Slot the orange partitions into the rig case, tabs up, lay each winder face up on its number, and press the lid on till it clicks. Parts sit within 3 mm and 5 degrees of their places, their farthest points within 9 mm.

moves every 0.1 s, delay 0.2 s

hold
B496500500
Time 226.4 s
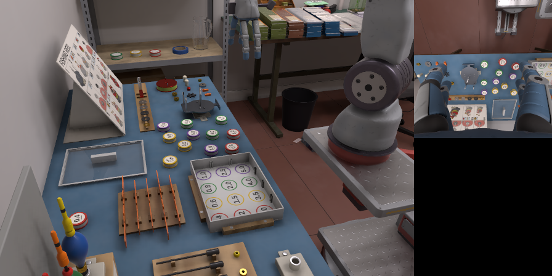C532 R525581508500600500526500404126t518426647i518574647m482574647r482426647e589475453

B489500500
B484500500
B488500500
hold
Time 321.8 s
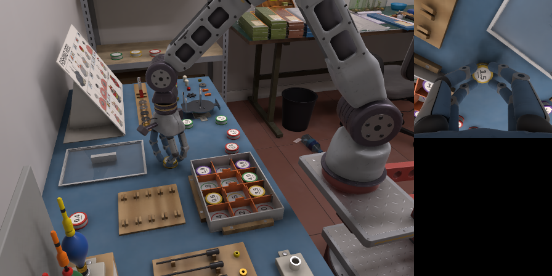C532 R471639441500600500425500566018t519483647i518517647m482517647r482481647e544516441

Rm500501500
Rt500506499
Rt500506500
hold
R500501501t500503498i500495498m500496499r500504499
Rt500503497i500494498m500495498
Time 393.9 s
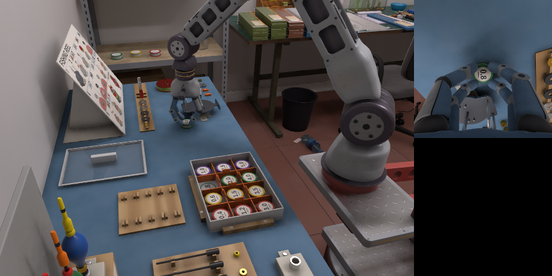C532 R480639495499600500400499504016t519484646i518517647m482517647r482483647e547517465

Rt500503499i500495499m500495498r500504499
Rt500504498i500492498m500491497r500507498
hold
hold
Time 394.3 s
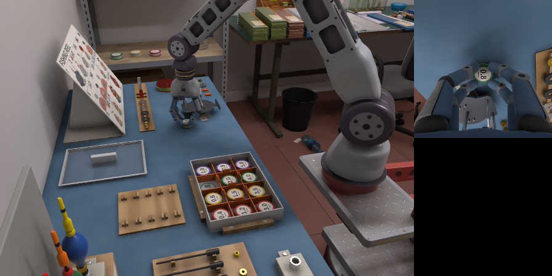C532 R480639495500600500400500504014t519487647i518517647m482517647r482483647e547517465

R500492500
R500481498
R502473489501499500500
R505473477500497500500
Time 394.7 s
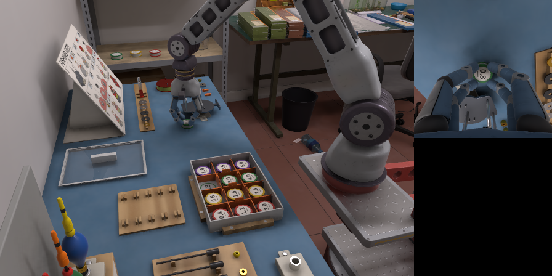C532 R480638495500600500400500504014t519486647i518516647m482515647r482482647e548516465

R508482462500496500500
R510495452500495500500
R511500447500495500500
R511501447500495499500
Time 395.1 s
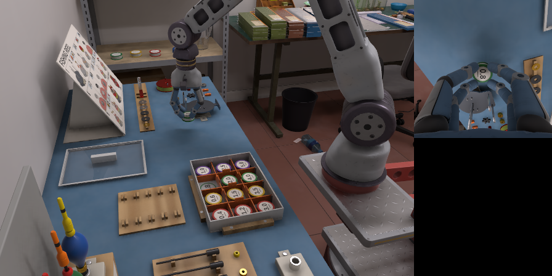C532 R482627486499600500400499501014t519486647i518516647m482515647r482482647e555511459

R511501446500494499500
R511501446499494500500
R512500447499494500500
R511501447499495500500
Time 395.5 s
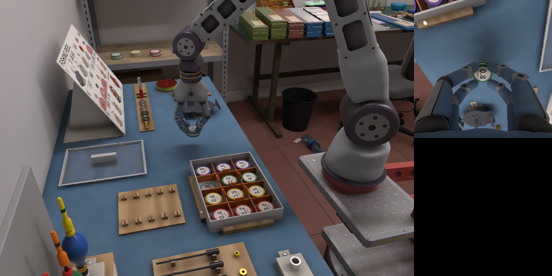C532 R487628463500600501400500492014t519486647i518516647m482515647r482482647e561507449

R511501447499495500500
R511501447499494500500
R511500448500494500500
R510500450500495500500
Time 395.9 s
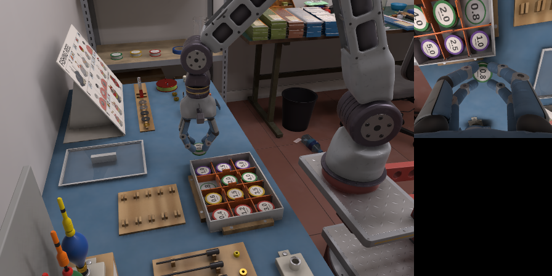C532 R493628440499600501401500484014t519486647i518516647m482515647r482482647e566505441

R509501459499496499500
R507501470499497499500
R503500484
hold
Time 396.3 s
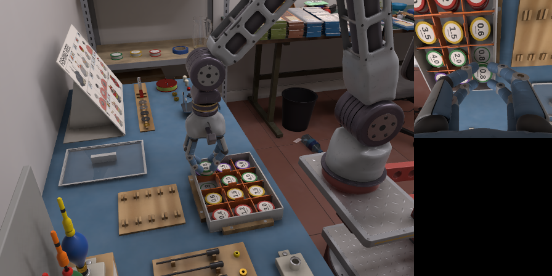C532 R498628419500600501403500476014t519486647i518516647m482515647r482482647e569504434

hold
hold
hold
hold
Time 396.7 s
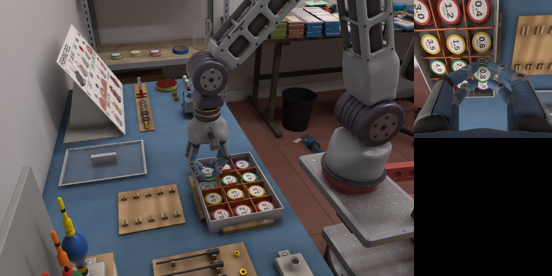C532 R499628415500600501403500475014t519486647i518516647m482515647r482482647e569504433

hold
R502508501498498505500
R503516501497497509500
R503515501498498507500
R501512501499499504500
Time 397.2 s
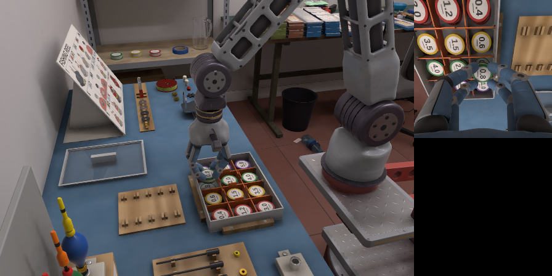C532 R499630415495600498404495474014t519486647i518516647m482515647r482482647e569504433

R500510500
R500509500
R500505500
Rm500493498
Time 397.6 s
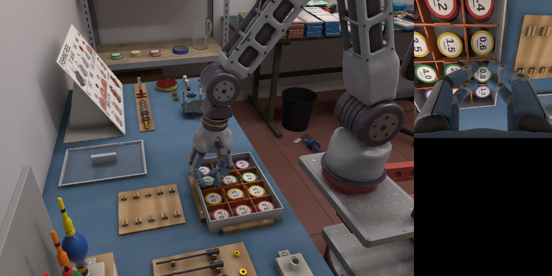C532 R499636415490599497404490472014t519486647i518516647m482515647r482482647e569504433

Rt499502499i500495498m500495498r500505498
Rt499499499i500500499m500500499r500502499
Rt499496500i500503500m500503500r500499500
Rt499496500i500503500m500504500
Ri500504500m500505500r500499500
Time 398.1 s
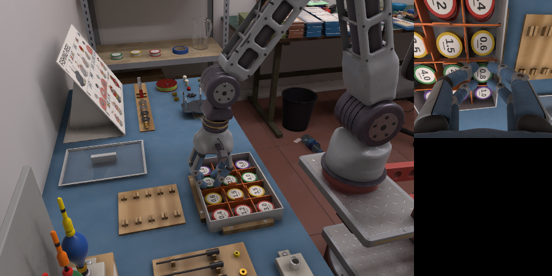C532 R499636415490599497404490472015t519485647i518516647m482515647r482482647e568505433

Rt500497500m500505500
Rt500497500i500504500m500506501
Ri500504501
Ri500505501m500506502
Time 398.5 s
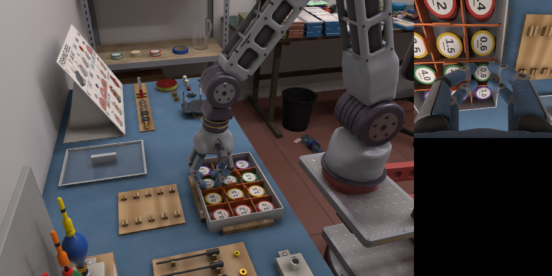C532 R500636415490599497404490473019t519482646i518517646m482516645r482482647e568505433

Rt499497501m500507502
R499500500i500505501
R499495500m500507502
R499490500500498499500i500505501m500507502
R500485497502492495500i500502501m500506502
R501483493504483491500t501501500i500498500m500499500
R502489487503471493500t501502500m500496499
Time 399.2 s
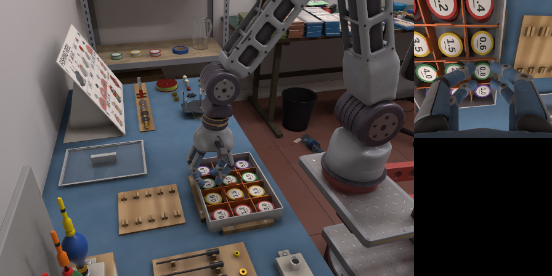C532 R499634415490599497405490472026t518479647i518521647m482522647r482481647e569504433

R504497483501460497500
R504500482501456499500
R504499482500455500500
R504500482500455500500i500499500
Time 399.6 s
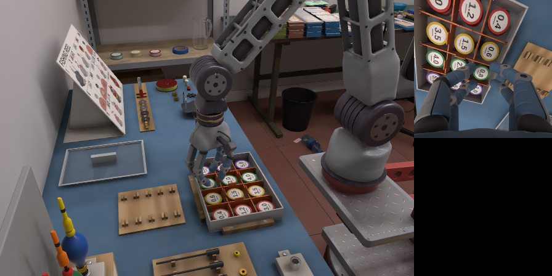C532 R501630410500600500423499436023t519481647i518520647m482520647r482481647e569504431

R505500482500455500500
R504500482500455500500
R504499482500455500500
R504500482500455500500
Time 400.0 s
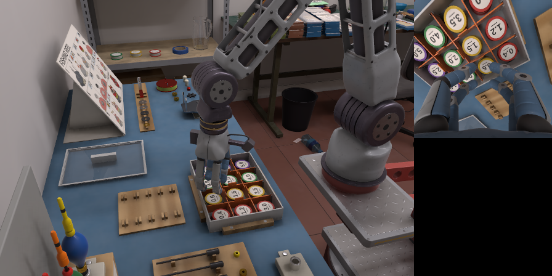C532 R503629402500600500481500402022t519481647i518519647m482519647r482481647e569505428

R505500482499455500500
R504499482499455500500
R504499483500457500500
R503500486500465500500
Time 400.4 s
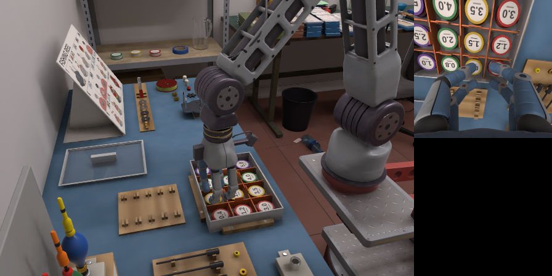C532 R505629395500600500546500411022t519481647i518519647m482519647r482481647e570505426

R502500490500474500500
R501500495500486500500
hold
hold
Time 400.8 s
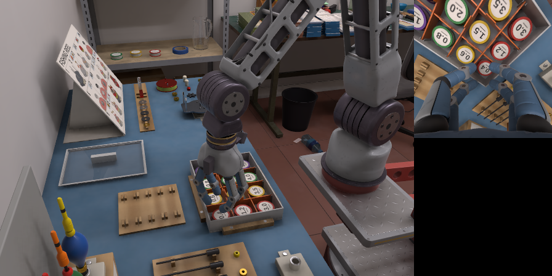C532 R506629388500600500585500447022t519481647i518519647m482519647r482481647e570505423

hold
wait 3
R504503504507500496500t500504500i500496500m500496500r500504500
R507506508514500492500t500505500i500495500m500494500r500506500
R506509508513501492500t500505500i500494500
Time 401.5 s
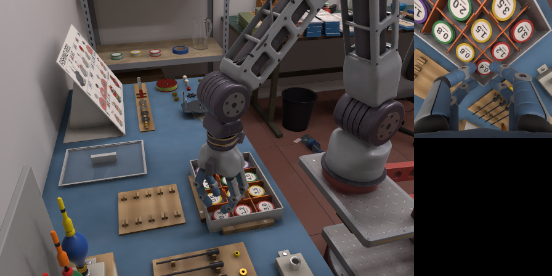C532 R506629388500600500587500450022t519481647i518519647m482519647r482481647e570505423

R504510506508501495500t500505500i500494500m500494500r500506500
R502510502504500498500t500505500i500494500m500494500r500506500
R501510500t500505500i500494500m500494500r500506500
R500508500t500505500i500494500m500494500r500506500
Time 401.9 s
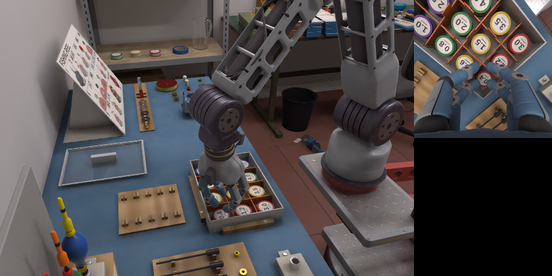C532 R509632392509598516586500450010t519487647i518513647m482514647r482487647e564508418

R500506500t500505500i500494500m500494500r500506500
R500504500t500503499i500496498m500496498r500504498
R500504500t500507497i500489495m500489495r500511495
Rt500508497i500489495m500489495r500511495
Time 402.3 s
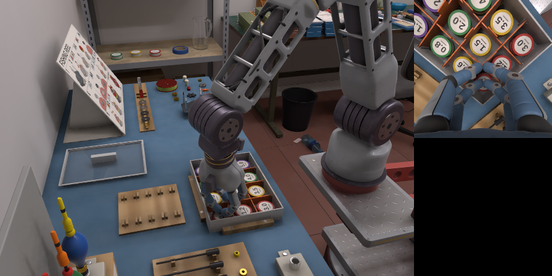C532 R509636392509598518587501450000t519493647i518507647m482507647r482493647e562510417

Rt500504498i500494498m500494498r500506498
R499503501i500494498r500506498
Rm500495498r500505498
R498503501i500494497
hold
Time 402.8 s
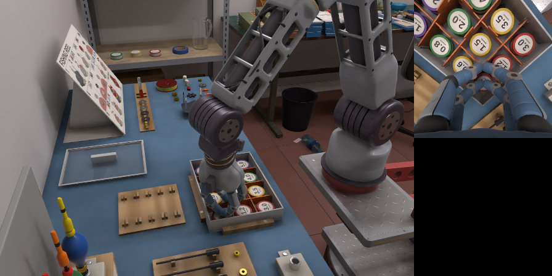C532 R509636392509598517587501450000t519494647i518506647m482506646r482495646e562510417

R499503501m500495498
Ri500495498
R500502501t500503498r500504498
R500500501m500496499
R500498500i500495498
R500496499t500503499i500496498r500504499
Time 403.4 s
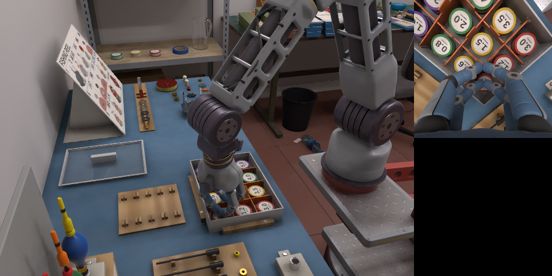C532 R508636392509598517587501450000t519493646i518506647m482507646r482495646e562510417

R499489498498500501500t500499499i500501499m500500499r500499499
R498484496495500503500t500492500i500509500m500509500r500490500
R496484493489500506500t500487500i500514500m500514500r500485500
R495489490486500508500i500513501
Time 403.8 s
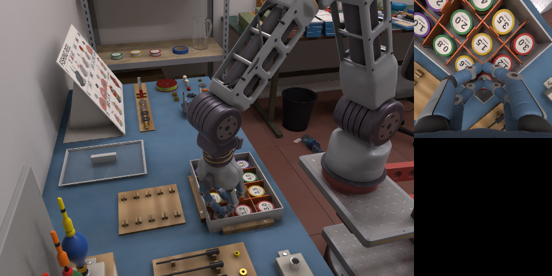C532 R508634392509598516587501450000t519493646i518506646m482507646r482494646e563509418

R496494493490500506500r500492501
Rm500503500
Ri500501500
Rm500499500
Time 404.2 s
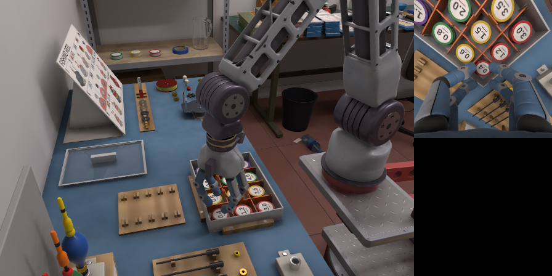C532 R506629388500600501587500450022t519480646i518519647m482520646r482480646e569505423

Rt500501500r500501500
hold
Ri500499500
Rr500501500
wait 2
R489500507500503500500t500497500i500503500m500502500r500497500
R477500515500506500500
R466501524500510500500
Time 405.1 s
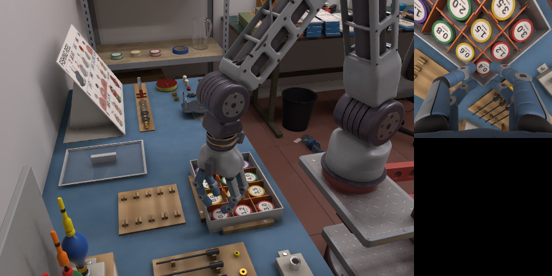C532 R506629388500600500586500450022t519481646i518519647m482520646r482481647e570505423

R459500529500512500500
R454500532500513500500
R454500532500513500500
R454501532500513500500
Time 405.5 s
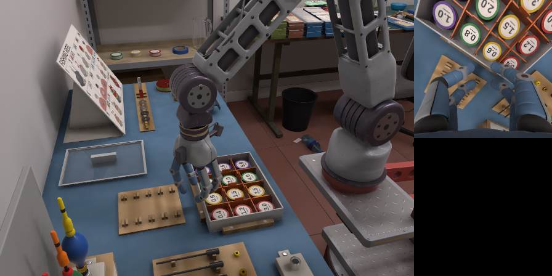C532 R490629398500600500578500437028t519478646i518522647m482521646r482478647e561508425

R454500532501513500500
R453500532501513501500
R454500532500513501500
R454501532500513500500
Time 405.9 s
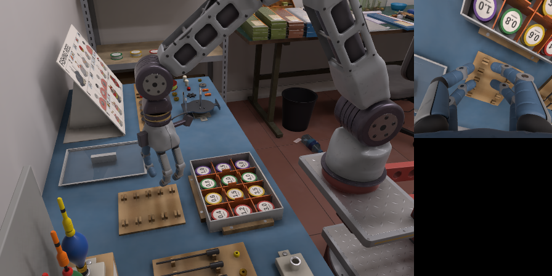C532 R469629412501600500564499423028t519478646i518522647m482522646r482478647e548514428

R454501532501513500500
R454501532501513501500
R455500531500513501500
R455500531500513501500
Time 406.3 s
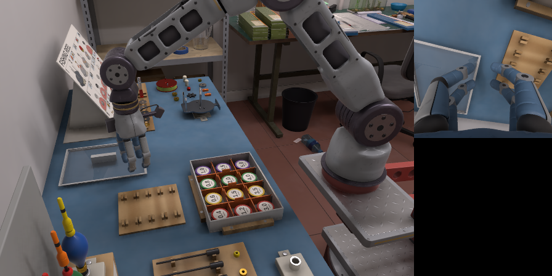C532 R449629425501600500547500412028t519478646i518522647m482522646r482478647e534523433

R456500530500512500500
R464500525500510500500
R474501518500508501500
R486500510
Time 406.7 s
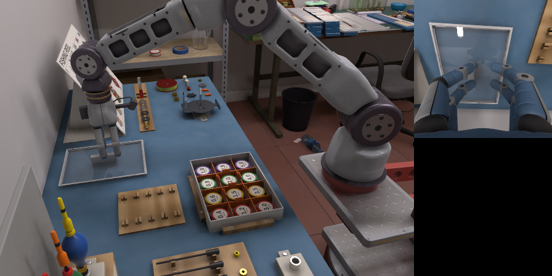C532 R430629438501600500530499405028t519478646i518522647m482522646r482478647e521536439

hold
hold
hold
hold
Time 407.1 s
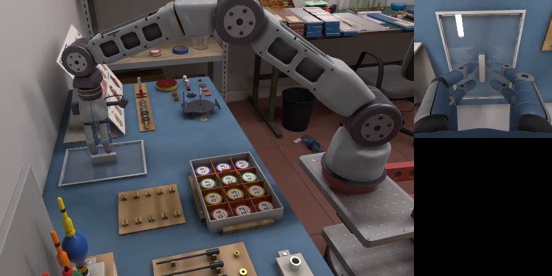C532 R424629442500600500525500403028t519478646i518522647m482522646r482478647e516543441

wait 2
R499509500501500500500
R498517501
R498519501
R500515501
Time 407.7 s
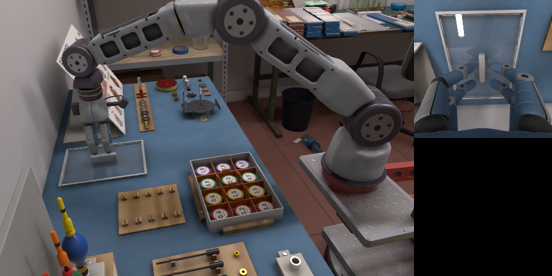C532 R424631442500600500525500403028t519478646i518522647m482522646r482478647e515543441

R500513500
R500512500
R500508500
hold
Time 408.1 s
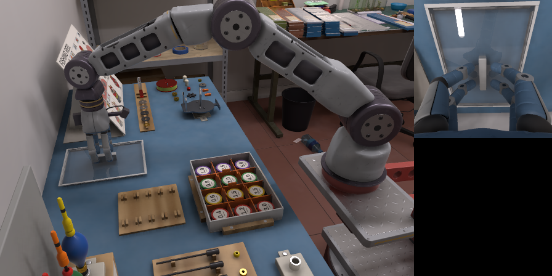C532 R424638442500600501525501403028t519478646i518522647m482522646r482478647e514546441

hold
Rt500502500i500496500m500497500r500504500
Rt500504500i500495500m500496500r500505500
Ri500495500m500496500r500505500
Rt500504501i500494500m500496501r500505500
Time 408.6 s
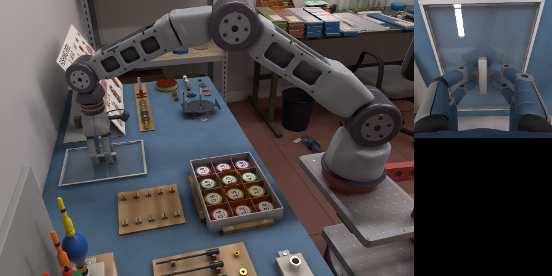C532 R424640442500600501525501403026t519479646i518521647m482521646r482479647e513546441

Rt500504501i500495500m500496501r500505500
Rt500504500i500494500m500495500r500505500
Rt500506500i500494500m500494500r500505500
Rt500506500i500499500m500494500r500501500
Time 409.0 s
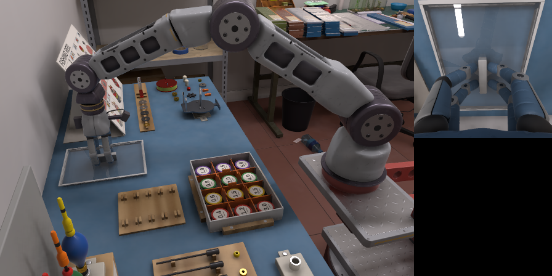C532 R424640442500600501525501403015t519484647i518514647m482516647r482485647e513546441

Rt500501500i500497499m500499499r500502499
Rt500512494i500479490m500481491r500520491
Rt500524486i500463477m500465478r500536478
Rt500533478i500454465m500455466r500545466
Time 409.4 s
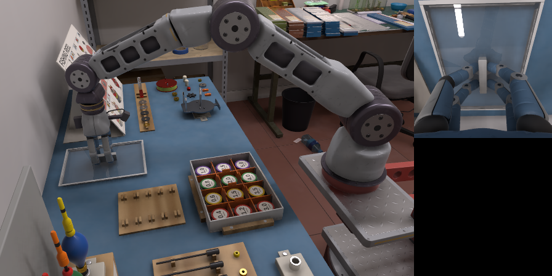C532 R424640442500600501525501403011t519486647i518514647m482513647r482486647e513546441

Rt500531479i500455466m500456467r500544467
Rt500531480m500457468r500543468
Rt500530481r500543469
hold
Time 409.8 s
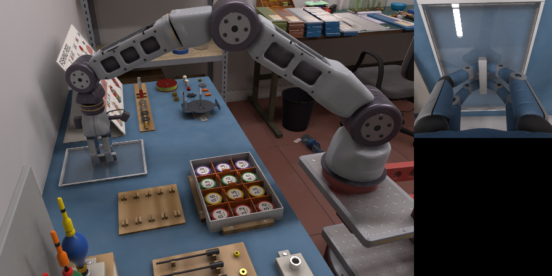C532 R424640442500600501525500403007t519489645i518512646m482512646r482489646e513546441

hold
R500490500
R501479500
R505466498
R513461495
R530471489
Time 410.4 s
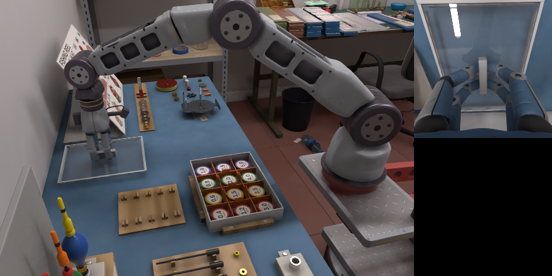C532 R424636442500600501525500403007t519489646i518512646m482512646r482489646e514545441

R545489483500501499500
R552498480500506499500
R553500481500512500500
R554500481500521500500
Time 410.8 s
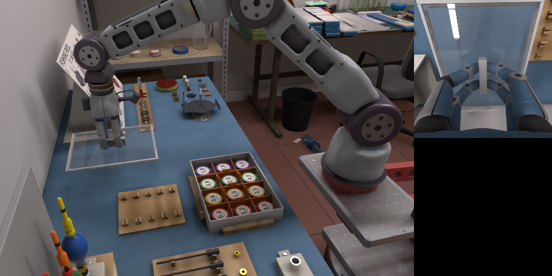C532 R436624438500600501525501403007t519489646i518512646m482512646r482489646e525531439

R554500480500529499500
R553501480500534499500
R553501480500535500500
R553500481500536500500
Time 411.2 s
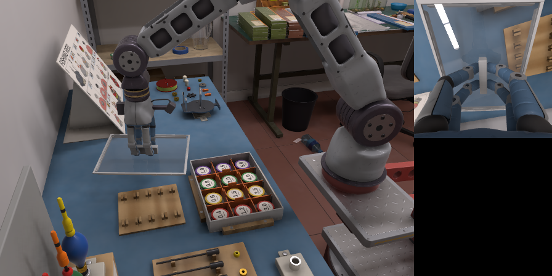C532 R460625430500600501495501400007t519489645i518512646m482512646r482489646e543517436

R553500481500536499500
R553500480500536499500
R553500480500536500500
R552500481500536500500
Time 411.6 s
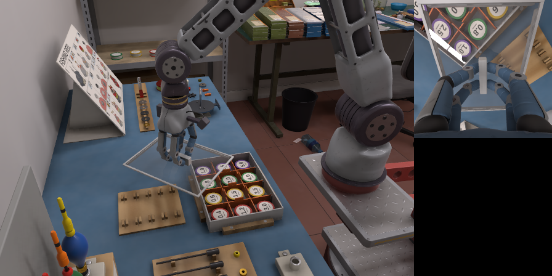C532 R483625422500600501445501417007t519489645i518512646m482512646r482489646e559508434

R550501482500534499500
R542501485500528499500
R531500489500521499500
R516500494499512500500
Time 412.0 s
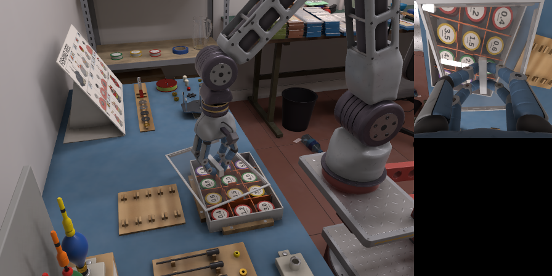C532 R506625414500600501410500456007t519489645i518512646m482512646r482489646e576502434

hold
hold
hold
hold
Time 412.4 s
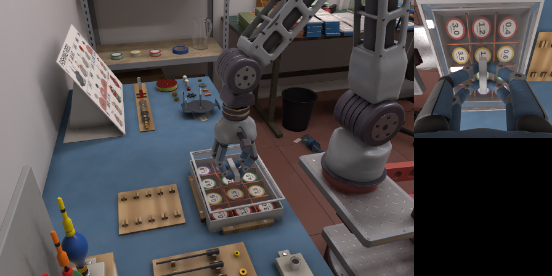C532 R514626411500600500403500475007t519489645i518512646m482512646r482489646e582501434

R500499500
hold
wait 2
R500507501500499501500
R501513501500499502500
